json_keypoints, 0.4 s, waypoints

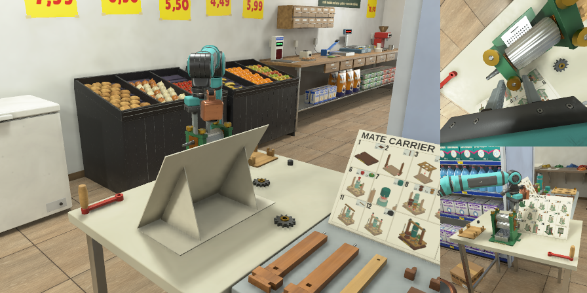R 698 -355 1035, 0 0 -100, 5 100 0, 36. Base. Camera 1889 -863 1401, -85 42 -31, 44 90 0
{"arm": {"points": [698.3, -354.1, 1155.1, 696.5, -382.6, 1035.2, 699.4, -326.6, 1035.0]}, "base": [0.0, 0.0, 0.000]}

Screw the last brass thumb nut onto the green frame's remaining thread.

{"arm": {"points": [697.8, -354.4, 1155.6, 721.7, -369.8, 1035.7, 674.2, -339.9, 1035.5]}, "base": [0.0, 0.1, 0.000]}
